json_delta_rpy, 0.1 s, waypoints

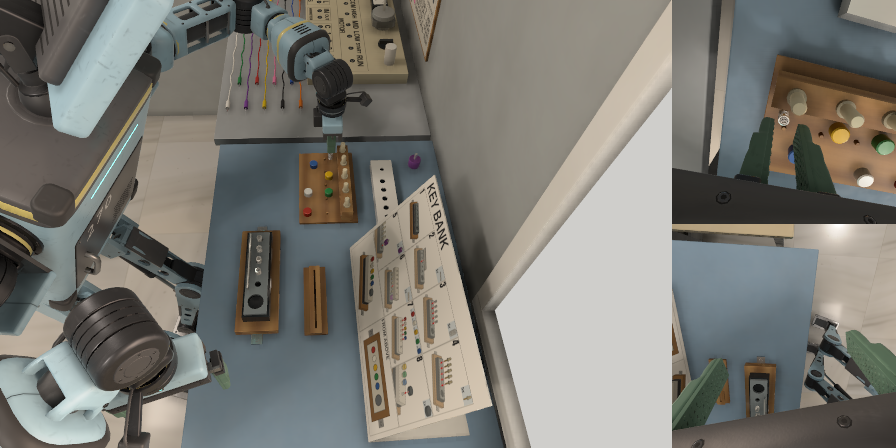R 394 -331 304, 0 -1 -100, -87 -50 0, 110. L 461 381 61, 0 0 -100, 24 -97 0, 20. Base. Camera 609 -436 920, -9 55 -83, 98 19 2

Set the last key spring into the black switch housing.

{"right": {"position": {"x": -0.1, "y": 0.5, "z": 0.1}, "rotation": {"roll": -0.1, "pitch": 0.1, "yaw": 0.4}}, "left": {"position": {"x": 0.0, "y": 0.0, "z": -7.0}, "rotation": {"roll": -0.1, "pitch": 0.5, "yaw": -0.1}}, "base": {"forward": 0.1, "left": 0.5, "turn_left": 0.0}}
